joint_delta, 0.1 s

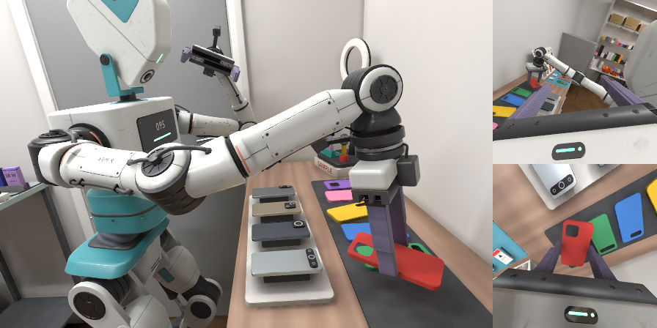R joints 85 23 -53 45 -123 101 -135, 665 -291 82, 17 -3 -98, 50 86 7, 64. L joints 71 21 -3 132 -85 88 49, 308 25 406, 23 -96 -18, -86 -29 43, 128. Torso joints 309. Camera 521 -683 368, -19 93 -30, 98 17 -10

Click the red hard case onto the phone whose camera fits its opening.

R482501526560497565736489 L498500500502500500500500 T501
